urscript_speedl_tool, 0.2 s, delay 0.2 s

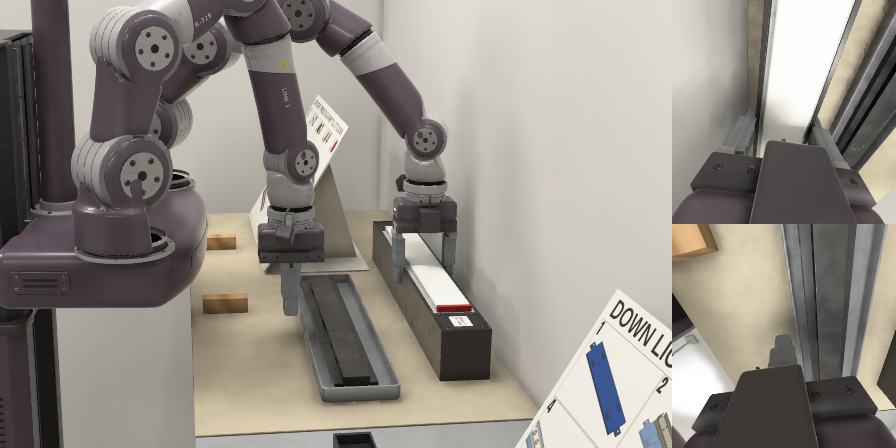R -63 527 1529, -1 100 -1, 99 1 12, 0. L 146 517 1665, 0 100 -1, -99 0 -12, 70. Base. Camera 1430, 0 25 97, 100 -1 0

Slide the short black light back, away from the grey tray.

speedl(in_tool([0.002, 0.004, 0.004, 0.00, 0.00, 0.00]), a=5) # right
rq_move(255) # right
speedl(in_tool([-0.147, 0.003, 0.002, 0.00, 0.00, 0.00]), a=5) # left
rq_move(93) # left
set_base([0.000, 0.000, 0.00])
